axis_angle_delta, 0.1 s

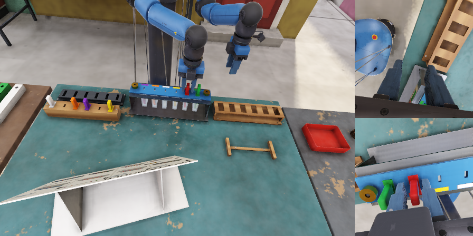R 469 157 141, 0 0 -100, -3 -100 0, 27. L 376 340 189, 0 0 -100, 99 16 0, 38. Base. Camera 1072 85 692, -62 5 -78, -3 100 8

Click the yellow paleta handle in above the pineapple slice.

right position: 0.3 0.0 0.2
left rotation: 0.68 -0.61 0.41 0.1
base: 0.0 0.0 0.0
